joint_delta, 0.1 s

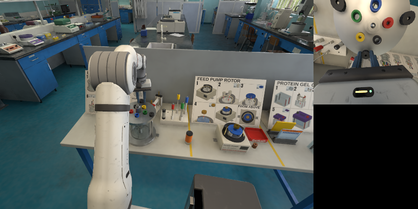R joints 82 31 82 0 67 -10, 142 -587 976, 0 0 -100, 95 31 0, 23. Torso joints 412. Base. Head -80 37. Camera -61 65 1458, 14 -79 -60, -98 -17 0

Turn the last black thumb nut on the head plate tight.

R502501499499501788490 B500500500
